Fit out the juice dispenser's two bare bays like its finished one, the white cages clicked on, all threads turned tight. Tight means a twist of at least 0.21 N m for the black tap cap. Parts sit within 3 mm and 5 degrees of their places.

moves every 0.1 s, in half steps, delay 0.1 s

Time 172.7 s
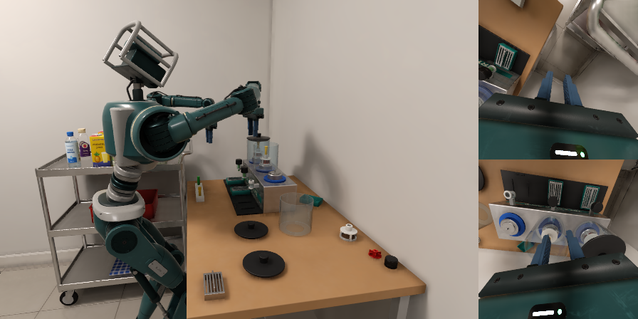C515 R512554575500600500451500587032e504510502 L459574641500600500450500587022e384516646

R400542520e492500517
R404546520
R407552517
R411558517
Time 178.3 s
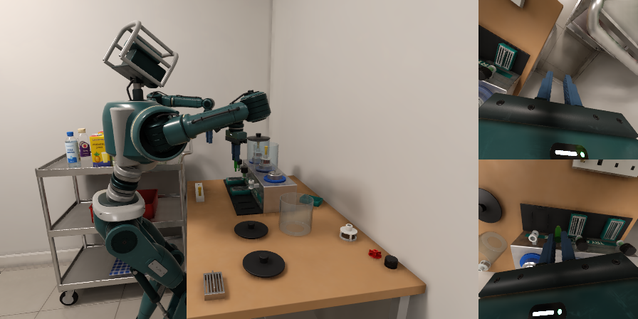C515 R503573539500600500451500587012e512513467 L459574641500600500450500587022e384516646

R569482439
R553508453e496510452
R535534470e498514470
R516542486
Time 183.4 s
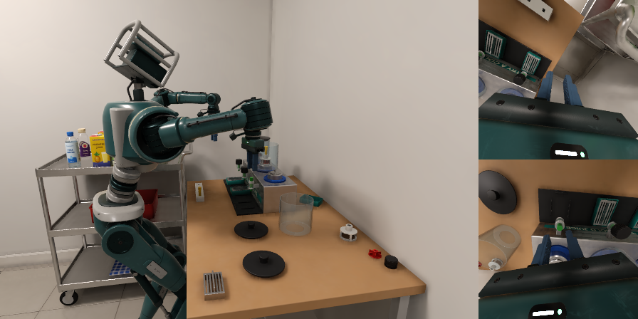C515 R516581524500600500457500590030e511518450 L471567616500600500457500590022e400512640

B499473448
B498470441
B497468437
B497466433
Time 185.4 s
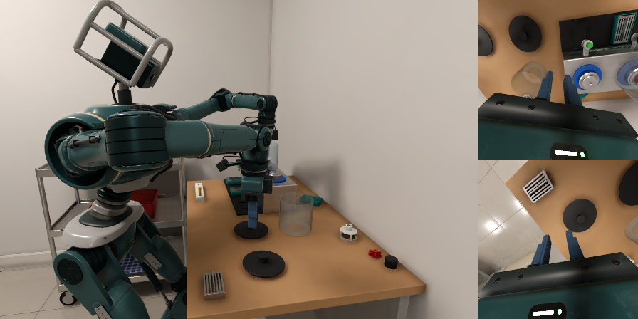C515 R508581409500600500518500598030e461518352 L526566510500600500517500598022e482512571

R484472488 L498468486500500500524
R467466474 L495476462
R451468460 L495496440
R444466452 L493522424
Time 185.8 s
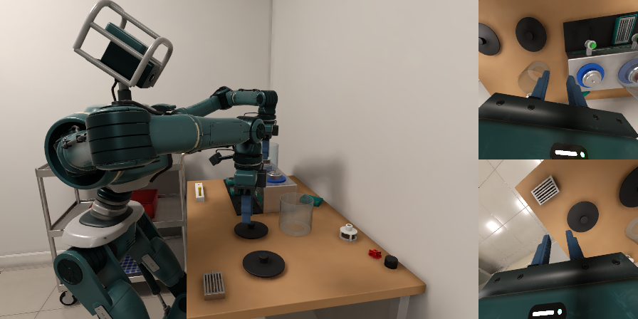C515 R501575403500600500518500598030e453516346 L525562502500600500517500598043e485510565

R440466451 L490540415e539494441
R444474456 L489550413e540496435
R457482465 L489550411e540504431
R473498477 L491552412e539512427
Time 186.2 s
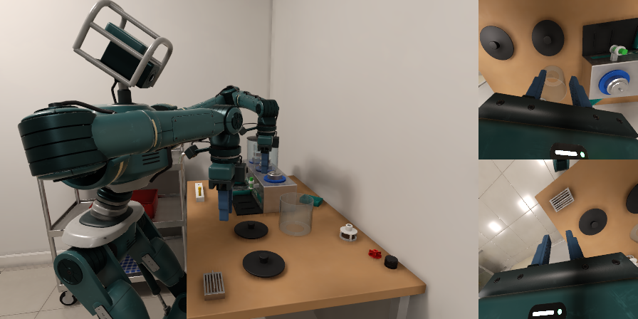C515 R489569394500600500518500598030e440517338 L523572482500600500517500598046e494509551

R484510488 L491554412e535514425
L491552412e532516418
L489550413
L491550410
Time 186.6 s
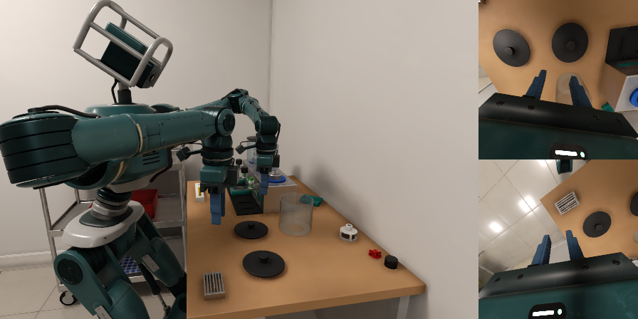C515 R487570392500600500518500598030e437518337 L521584463500600500517500598046e502513533

L491552410500502500500
L491552412
L491550412e505532411
L489552413e497530412
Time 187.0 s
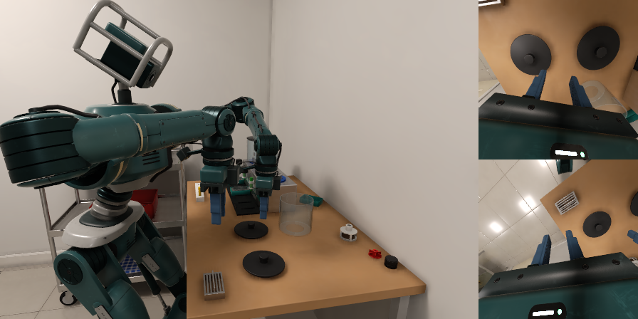C515 R487570392500600500518500598030e438518337 L519597440500600501518499598046e505521513

L490552419
L494550436
L497548456
R500500500 L497542478
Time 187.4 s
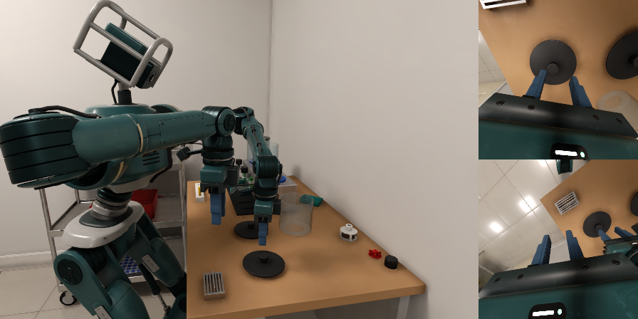C515 R487570392500600500518500598030e438518337 L518607428499600501518499598046e503529498

L499532494
L500516500
hold
L500500500
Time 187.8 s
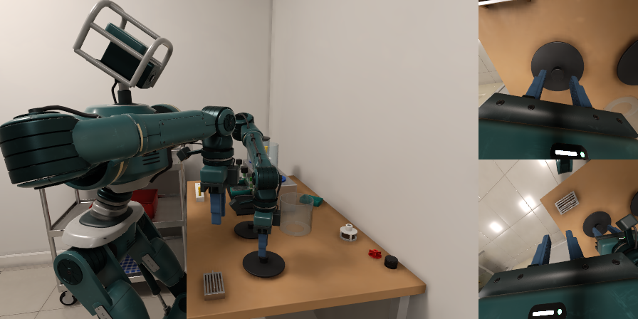C515 R487570392500600500518500598030e437518337 L518611428500600500518500598046e503532496

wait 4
L502518498
L506536497
L504538498
L502530500e497510492
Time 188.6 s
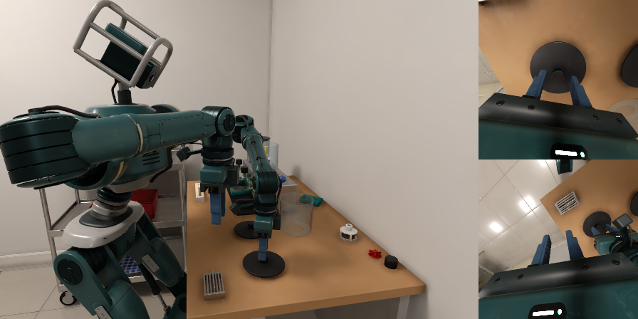C515 R487570392500600500518500598030e437518337 L518616427500600501518500598046e502536495

L500516500e498502498
hold
L500500500
L500500500500500500470
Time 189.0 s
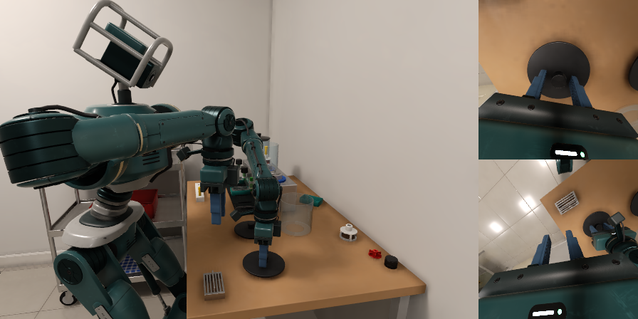C515 R487570392500600500518500598030e437518337 L518619427500600500518500598046e502537495

hold
L500502500
hold
hold
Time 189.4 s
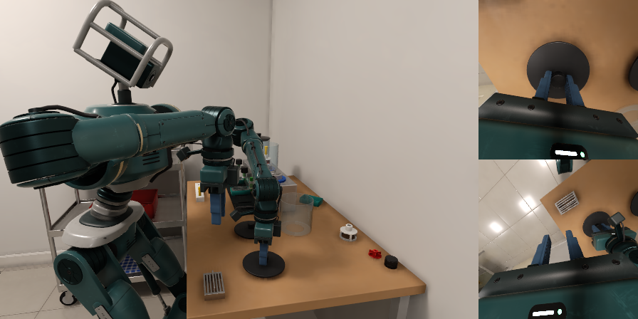C515 R487570392500600500518500598030e437518337 L518619427500600500518500598026e502537495

hold
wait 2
L500480502
L501456510
L504432530
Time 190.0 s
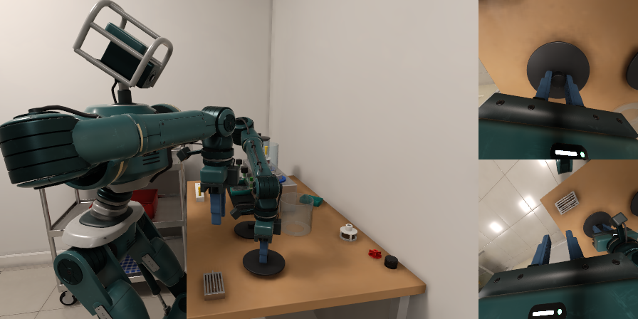C515 R487570392500600500518500598030e437518337 L518615428500600500518500598026e503534496

L506422550e511442557
L508422568e509440571
L510426579e504446584
L511432587e499454591
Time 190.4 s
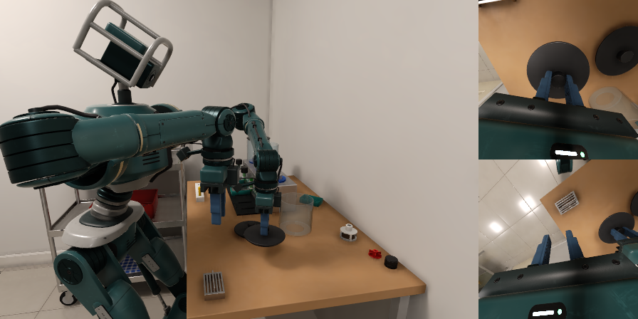C515 R487570392500600500518500598030e437518337 L520598442500600500518500598026e505521512

L509436592e493460592
L509440592e487464590
L511442591e481468589
L511444593e475474590
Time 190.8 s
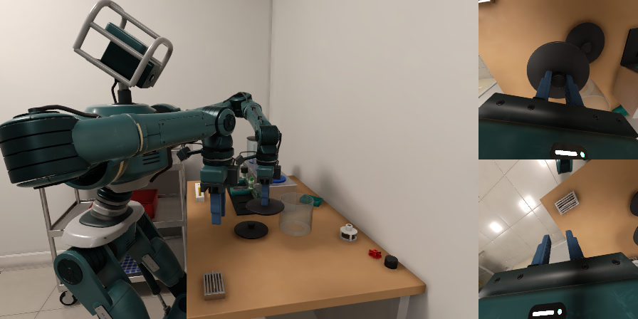C515 R487570392500600500518500598030e437518337 L522584462500600500518500598026e502513533

L509444594e470478586
L510444596e466482583
L512446595e461486579
L512450595e459492576
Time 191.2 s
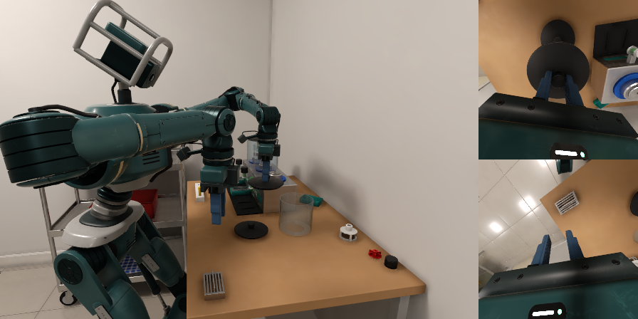C515 R487570392500600500518500598030e437518337 L524572484500600500518500598026e494509552

L512452597e456498572
L512454599e454500566
L512456599
L512456599
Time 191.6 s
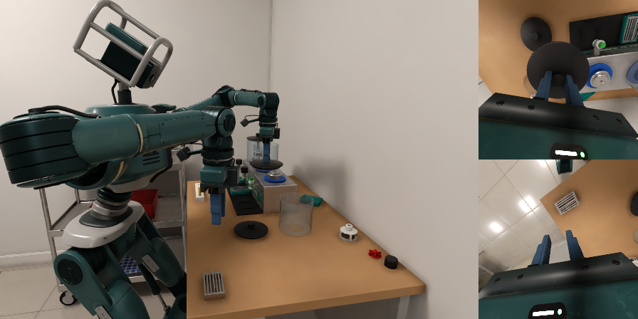C515 R487570392500600500518500598030e437518337 L526561506500600500518500598026e484510567

L512458601
L512462601
L513464603e458508539
L513466603502500498500
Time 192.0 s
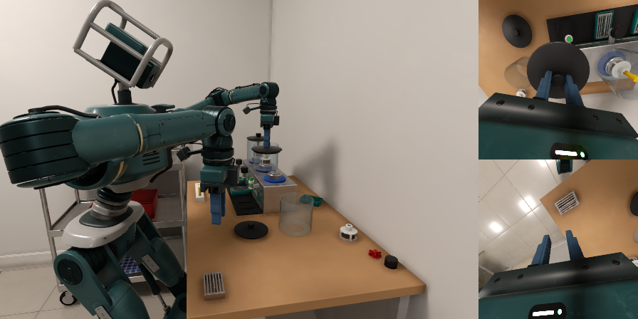C515 R487570392500600500518500598030e437518337 L529553529500600499518501598026e474512578

L513468603
L513470605
L515474607
L515482607e480506515
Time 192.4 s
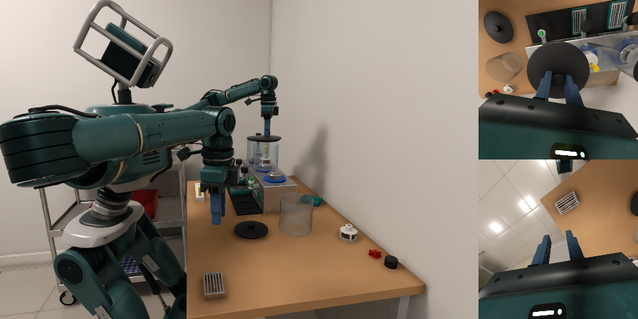C515 R487570392500600500518500598030e437518337 L531546555500600499518501598026e468516583

L513492603e481506512
L510514583e485512512
L507534562
L504540534
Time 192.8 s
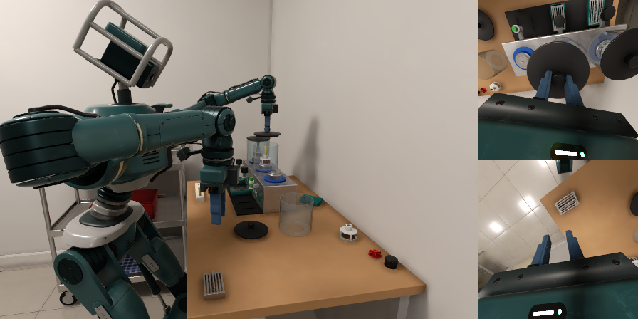C515 R487570392500600500518500598030e437518337 L533549571500600500518500598026e464518586

L501536510
L500520500
hold
hold
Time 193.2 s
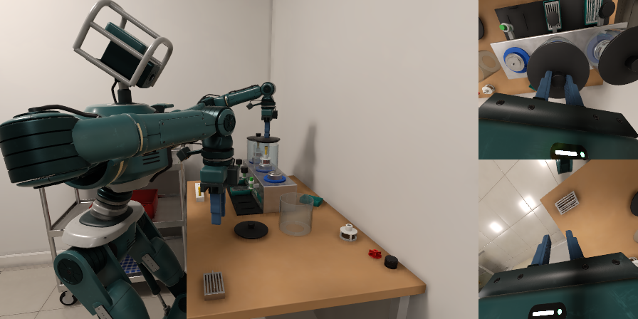C515 R487570392500600500518500598030e437518337 L533554572500600500518500598026e463521587

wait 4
L498512498
L496522497
L496524498
L498520500
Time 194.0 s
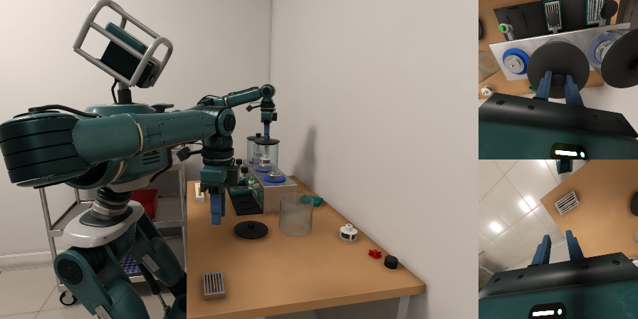C515 R487570392500600500518500598030e437518337 L533557572500600500518500598026e462522588

L498514500
hold
L500500500
hold
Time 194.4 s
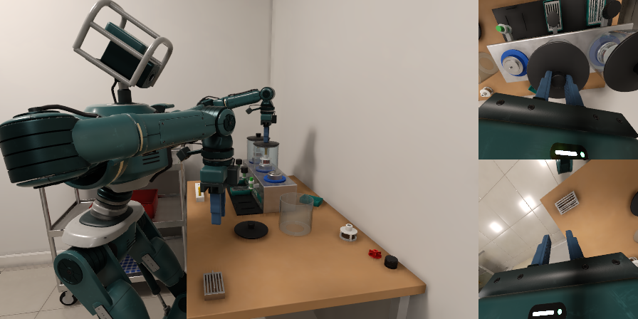C515 R487570392500600500518500598030e437518337 L532559572500600500518500598026e462523588

L500500500500500500520
hold
hold
hold
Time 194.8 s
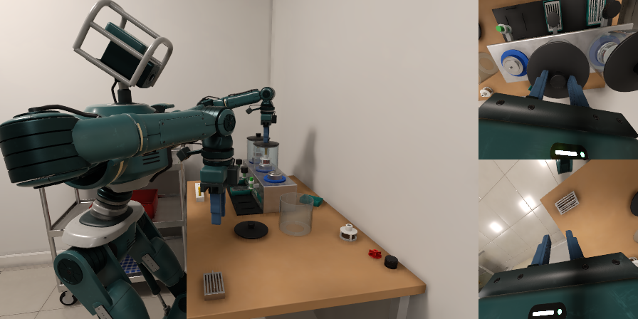C515 R487570392500600500518500598030e437518337 L532559572500600500518500598046e462523588

hold
hold
L500480500
L502456500500498500540
L509440495500494498540
